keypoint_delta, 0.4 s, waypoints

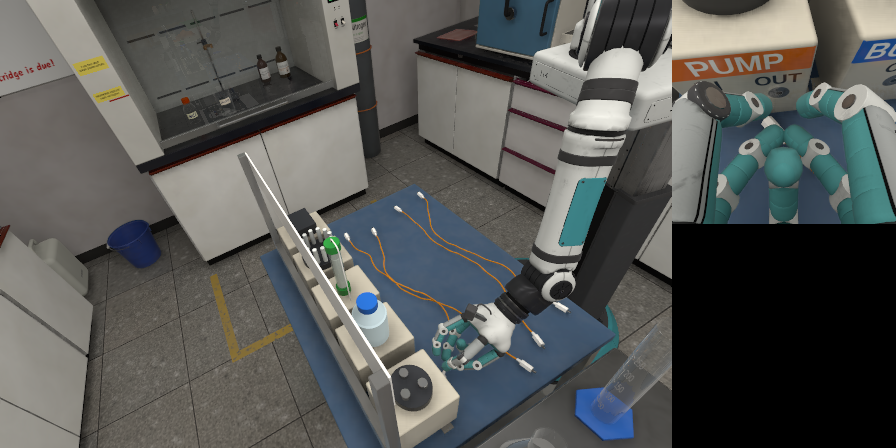R 111 715 343, -76 60 -27, 26 65 71, 22, tips 0 -28 146, 27 -9 147, 5 6 146, 12 -17 93, -7 -2 146. Base. Camera 775, -12 66 75, 98 18 0

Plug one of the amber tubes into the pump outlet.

R512502506500503502498497496t500500500i500500500m499499499r500500500l502500499 B500500500
